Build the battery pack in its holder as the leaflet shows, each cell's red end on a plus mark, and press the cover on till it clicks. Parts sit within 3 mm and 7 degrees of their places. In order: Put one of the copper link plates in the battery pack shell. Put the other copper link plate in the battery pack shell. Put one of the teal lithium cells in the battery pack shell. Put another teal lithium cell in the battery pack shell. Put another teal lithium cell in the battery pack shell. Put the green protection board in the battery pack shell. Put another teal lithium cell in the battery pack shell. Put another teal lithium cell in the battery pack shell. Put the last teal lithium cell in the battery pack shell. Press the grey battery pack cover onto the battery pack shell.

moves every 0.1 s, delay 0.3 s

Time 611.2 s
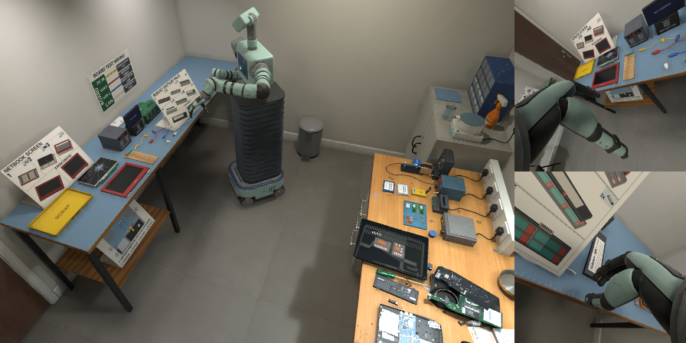C545 R396835817500600500420500559023t513522605i520557606m506557605e469814850 L410771641500600500592500538081t513510603i518411604m503411605e504730634

B523525506
B516518504
B509510503
B505504502
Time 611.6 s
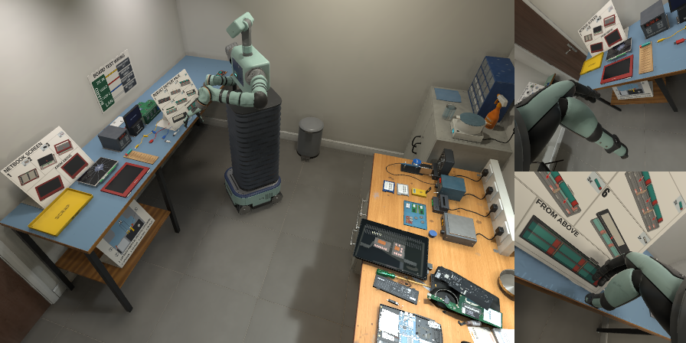C545 R387835791500600500418500557023t513522605i520557606m506557605e459814829 L406771616500600500591500541081t513510603i518411604m503411605e500730614

B506505501
B511510502
B519516505
B527523507
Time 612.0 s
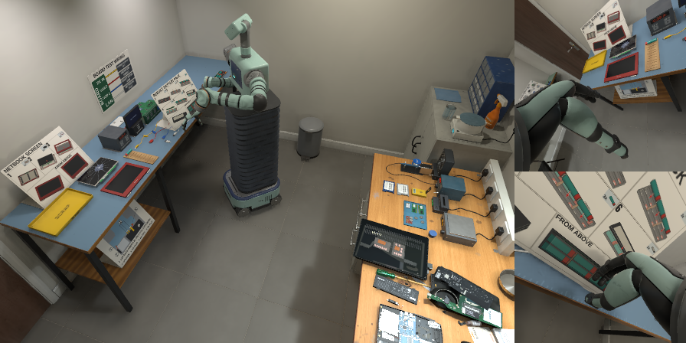C545 R384835785500600500417500556023t513522605i520557606m506557605e456814822 L405770611500600500591500542081t513510603i518411604m503411605e499729607

B533529508
B539533509
B544537510
B547540511
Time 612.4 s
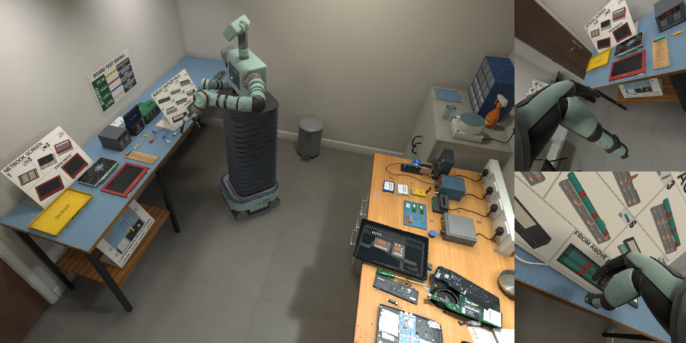C545 R379835773500600500416500555023t513522605i520557606m506557605e450814811 L402769599500600500590500543081t513510603i518411604m503411605e496730598

B549542512
B550544512
B551544512
B551543512
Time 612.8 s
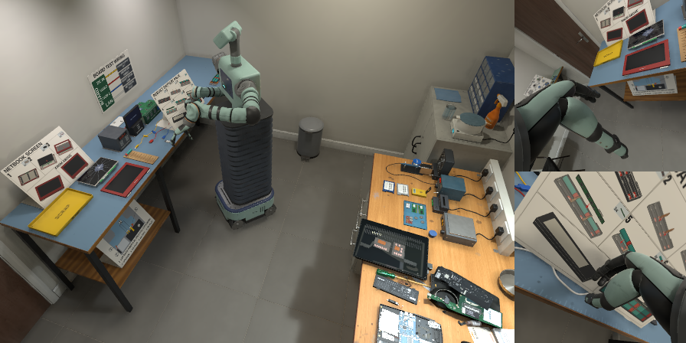C545 R367835746500600500415500552023t513522605i520557606m506557605e438814788 L395770572500600500589500546081t513510603i518411604m503411605e491730576

B548541511
B544539510
B540535510
B535530509
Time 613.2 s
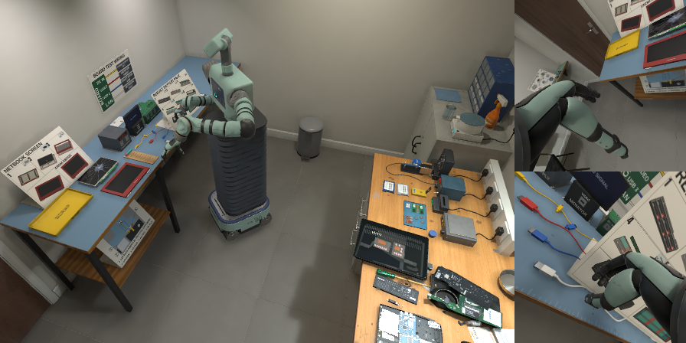C545 R356835718500600500413500549023t513522605i520557606m506557605e424814760 L390770546500600500587500549081t513510603i518411604m503411605e484730550

B529524507
B522519505
B515513503
B507506502
